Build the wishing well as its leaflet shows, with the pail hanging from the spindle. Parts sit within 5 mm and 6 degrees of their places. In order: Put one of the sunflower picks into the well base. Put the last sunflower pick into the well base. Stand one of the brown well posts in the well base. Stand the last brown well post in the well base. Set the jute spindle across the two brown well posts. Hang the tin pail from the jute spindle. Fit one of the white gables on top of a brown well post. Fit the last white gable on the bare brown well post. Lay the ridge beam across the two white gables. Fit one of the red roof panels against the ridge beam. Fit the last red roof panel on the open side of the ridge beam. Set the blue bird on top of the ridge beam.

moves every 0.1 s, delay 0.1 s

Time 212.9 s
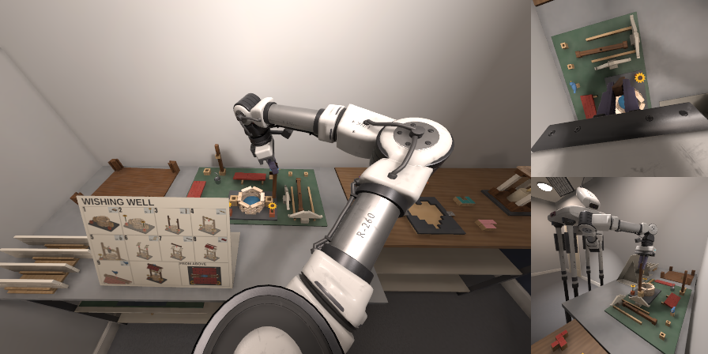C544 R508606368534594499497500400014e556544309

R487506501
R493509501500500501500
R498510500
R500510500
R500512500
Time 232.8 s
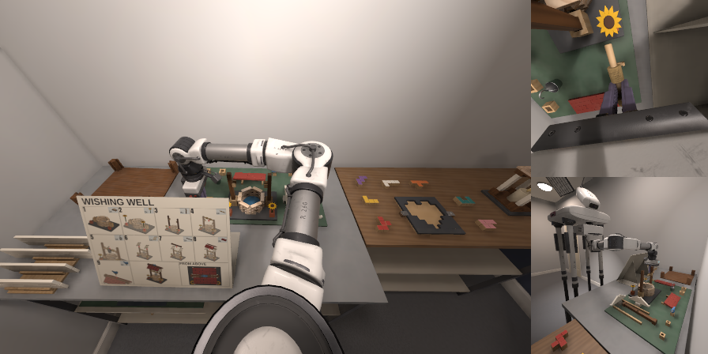C544 R444631359499600501496501400009e533566331

R545454500
R549459502
R553466509
R554473516
R551481521
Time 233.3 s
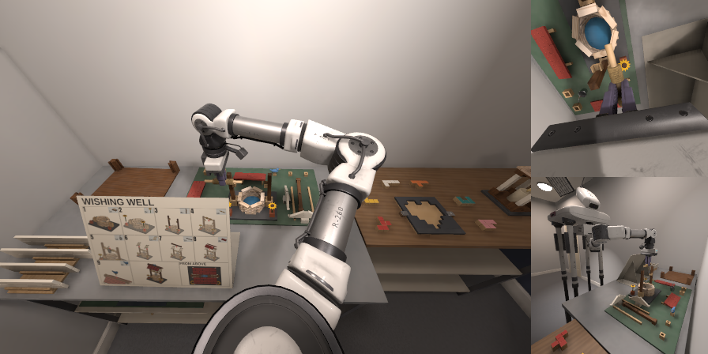C544 R468610361500600500496500400009e551558319

R544488522
R530498516
R516506509
R506510504
R502508502
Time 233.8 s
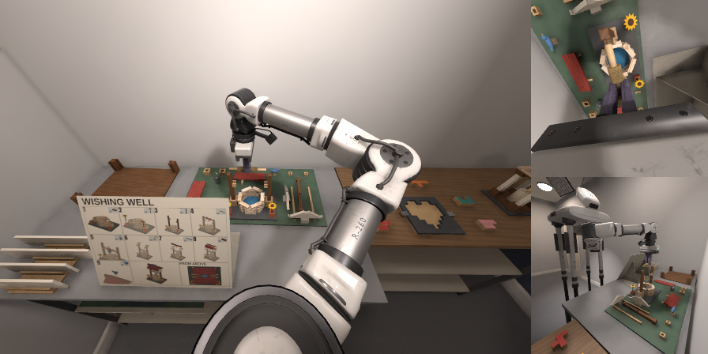C544 R485607368500600500496500400009e557559314

hold
R499501500
hold
hold
R500505500500499501500
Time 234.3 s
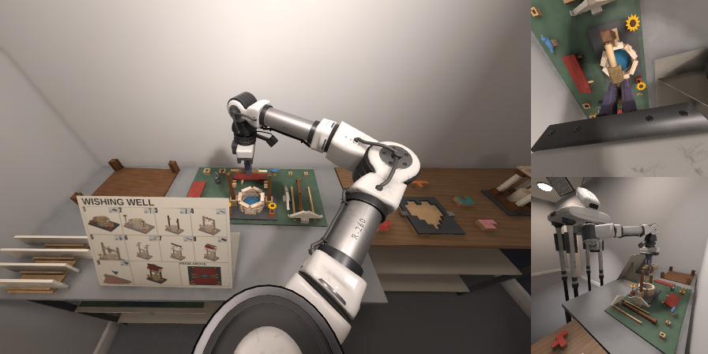C544 R485609369500600500496500400009e557559315

R500510501
R500513501
R500513500
R500515500
R500517500
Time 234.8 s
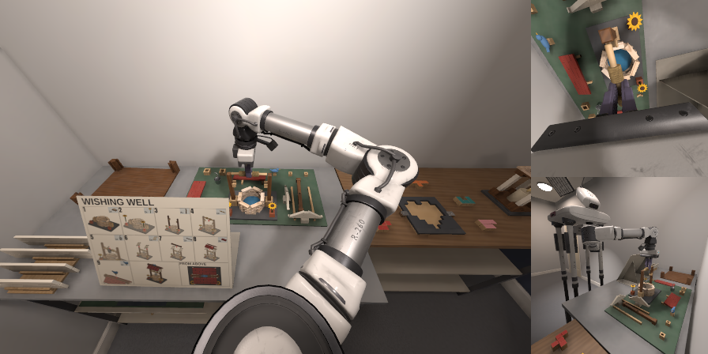C544 R485614369499600500497500400009e558562315

R500518500
R500518500
R500518500
R499517500
R499513500
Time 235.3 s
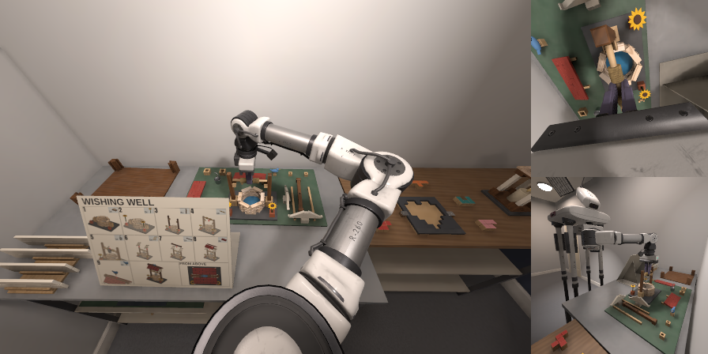C544 R485623369499600500497500400009e558567315

R500508500
hold
hold
hold
R500503500500500500511
hold
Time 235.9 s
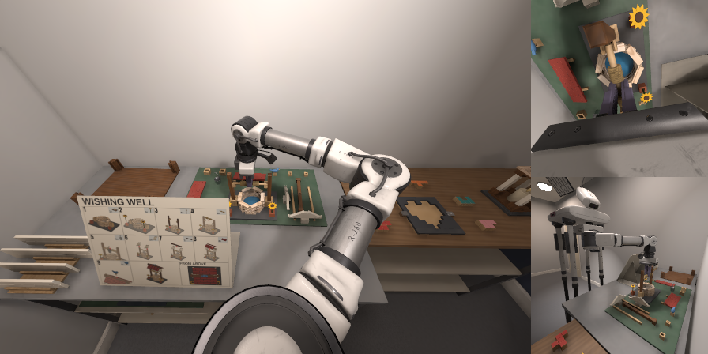C544 R485625369499600500497500400009e558567316

hold
hold
hold
hold
hold
R500490500
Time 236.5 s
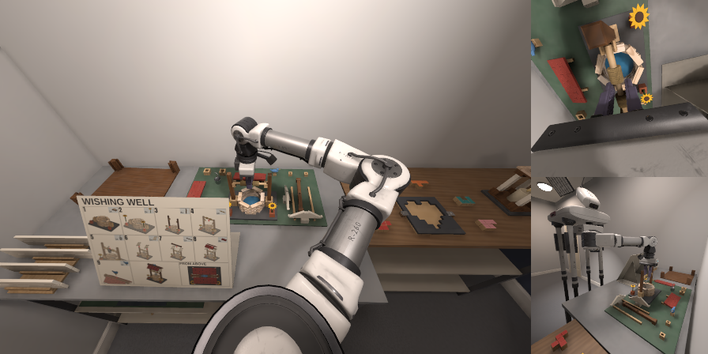C544 R485626369499600500497500400020e559568316

R499481501500499500522
R493478508500495500500
R485483516500489500500
R471490529500479500500
R461494539500471500500
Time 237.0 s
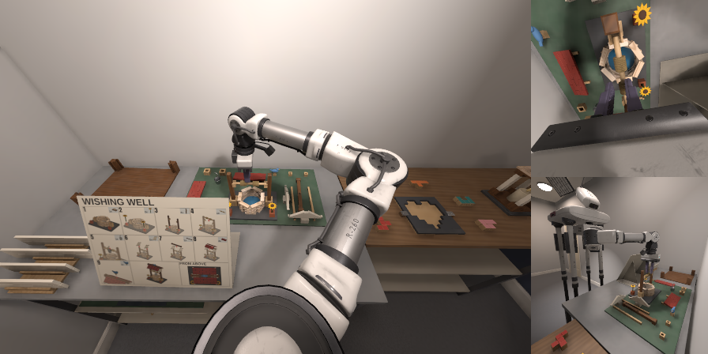C544 R481618373499600500508500400031e551564320

R455499542500467500500
R455505540500466500500
R455515534501465500500
R455523530501465500500
R455531529501465500500
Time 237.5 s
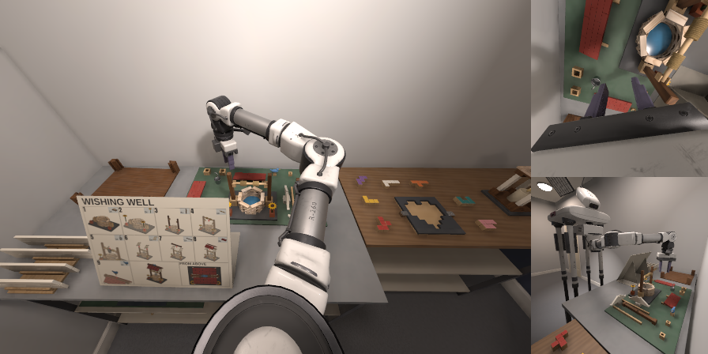C544 R458621392499600499561500421042e524569334

R457535529501467500500
R466535524501473500500
R477531516501481500500
R489522508501490500500
R496512503
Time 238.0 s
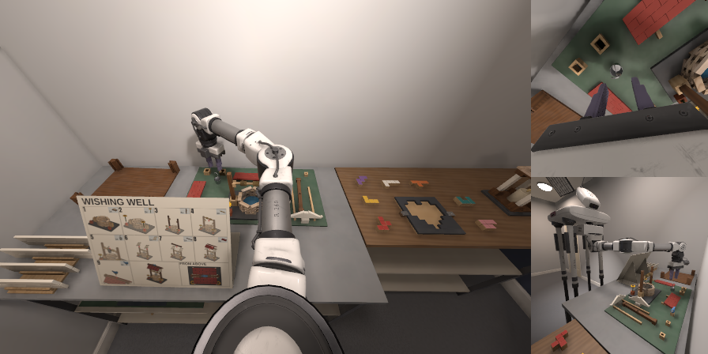C544 R442636403499600499590500457042e503577338

R500505501
hold
hold
hold
R501509499
R501518499
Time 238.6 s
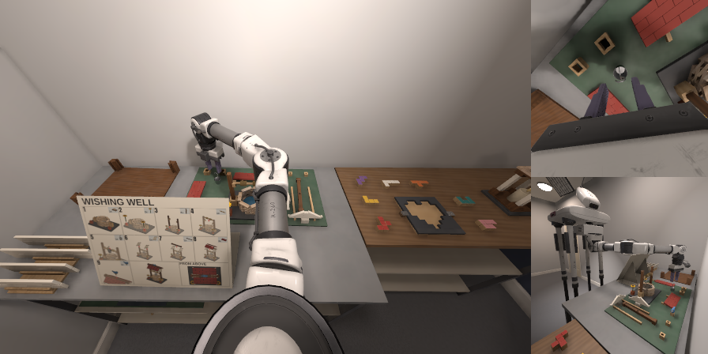C544 R441639404500600500591500458042e504579338

R501519499
R500512500
hold
hold
R500500500
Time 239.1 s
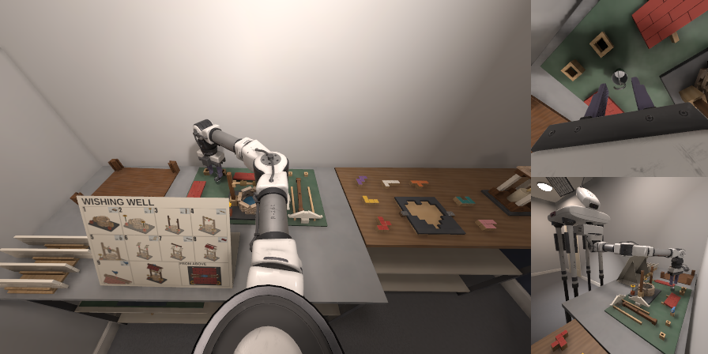C544 R441645404500600500591500458042e504581338

R500500500500500501496
hold
hold
hold
R500500500500500500496
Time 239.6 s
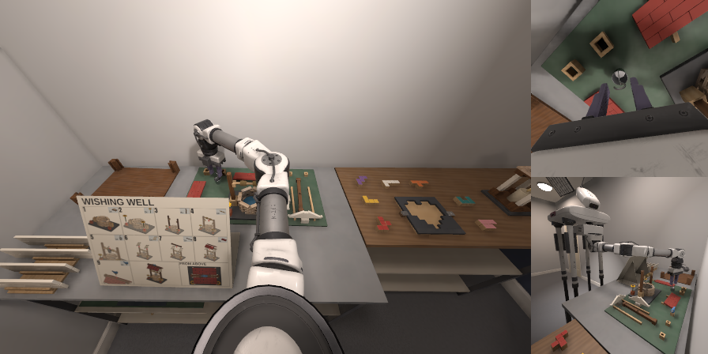C544 R441645404499600500591501458038e504581338

hold
R500500500500500500496
hold
R500500500500500499496
hold
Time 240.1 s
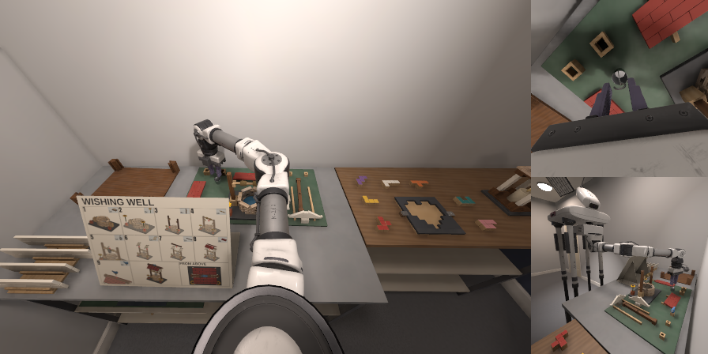C544 R441645403499600500591501458026e504581338

R500500500500500500496
hold
R500500500500500500496
hold
R500500500500500500496
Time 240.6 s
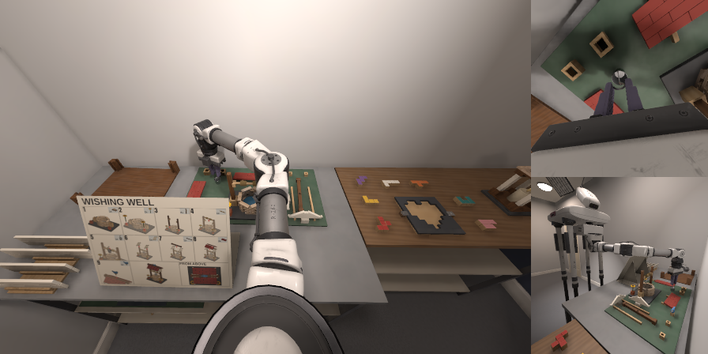C544 R441645403499600500591500458021e504581338

hold
hold
hold
R501487499
R503471499500501500500
R510454496500503500500
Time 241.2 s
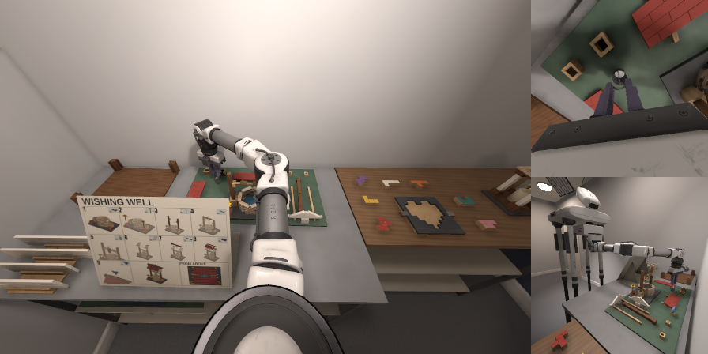C544 R442642403499600500591501457021e505579338

R519448491500507500500
R531449484500514500500
R541455478500520500500
R546463471499524500500e556483484
R547468466499527500500
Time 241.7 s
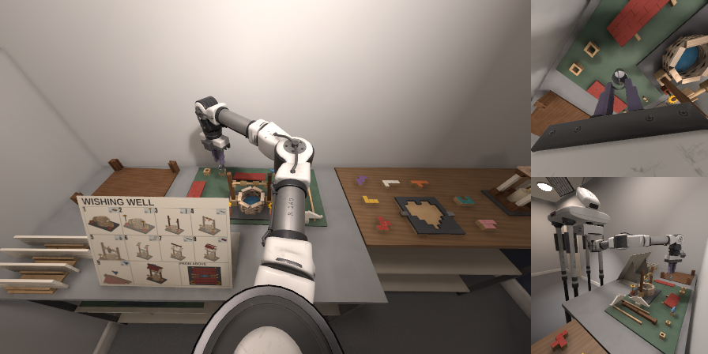C544 R455618396499600501579502439021e525566333

R544471459499528500500
R541472454499529500500
R537477450499529500500
R533484449499528500500
R526496452499525500500
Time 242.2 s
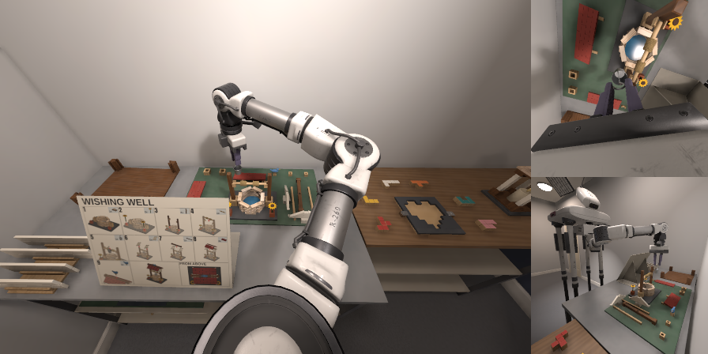C544 R476604374499600502541502409021e551558319

R520510458499521500500
R514528467499519500500
R510541475499519500500
R506541487499516501500
R503533498500511500500
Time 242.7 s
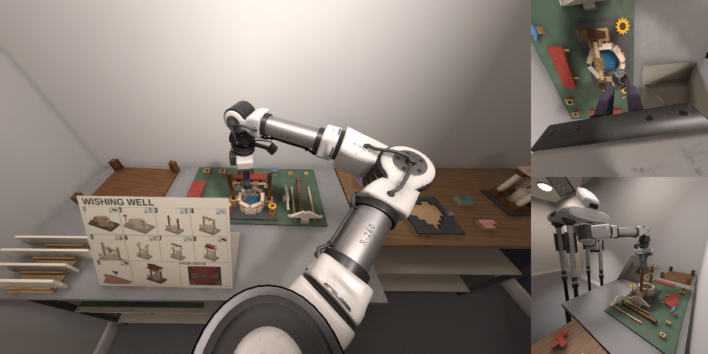C544 R485615357500600501505501400021e563562310

R501519509500506500500
R500508516500503500500
R500501516
R500500511
R501500505
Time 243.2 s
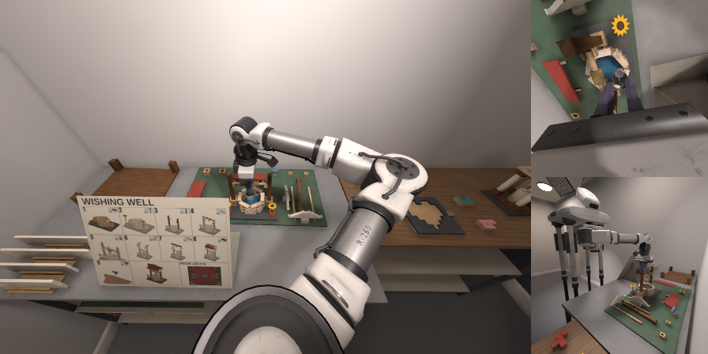C544 R485622362499600500497500400021e561564312

hold
hold
hold
R498500507500499500500
R497499513500498500500
R497501516
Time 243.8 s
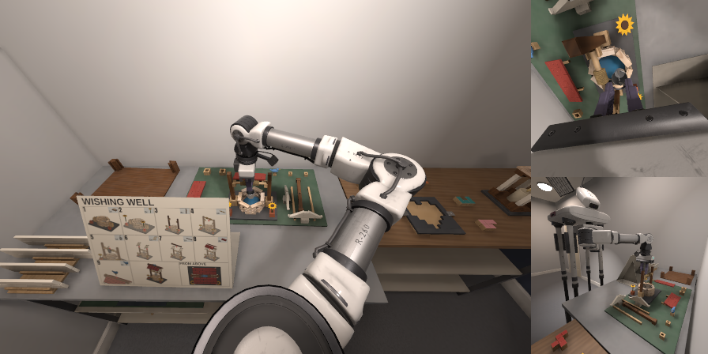C544 R485622364500600500498500400021e560564314

R499505513499498501500
R500505509
R500505506500500500500
R499506504
R499506503
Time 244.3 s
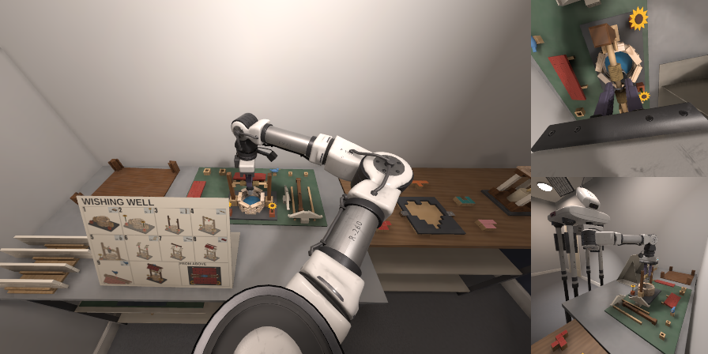C544 R485624369499600500500500400021e558566316

R500504502
hold
hold
R500500500500500500512
hold
